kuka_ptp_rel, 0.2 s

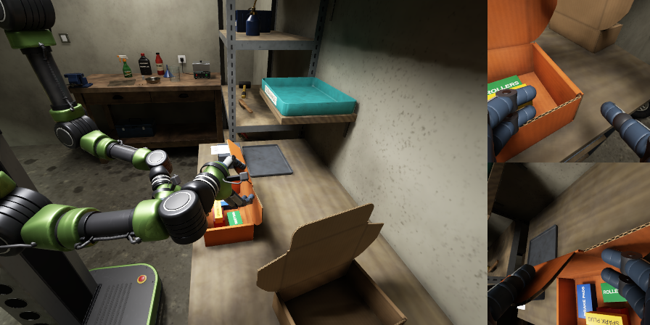R joints 10 12 91 88 -74 72, 665 -124 221, 63 56 -54, 7 -73 -68, 69, tips 0 -44 145, 12 42 146, -12 42 147. L joints -27 -3 88 72 -52 27, 525 -118 87, 73 -53 -43, -56 -82 6, 68, tips 0 43 145, 12 -42 147, -12 -42 147. Torso joints 736. Base. Camera 594 -600 599, 12 83 -55, 99 -13 1

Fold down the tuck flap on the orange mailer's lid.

R: PTP_REL {A1 -1.15, A2 0.01, A3 2.30, A4 -7.34, A5 -1.70, A6 -1.11}
R: GRIP(67.7)
L: PTP_REL {A1 0.06, A2 0.04, A3 -0.06, A4 0.04, A5 -0.06, A6 -0.03}
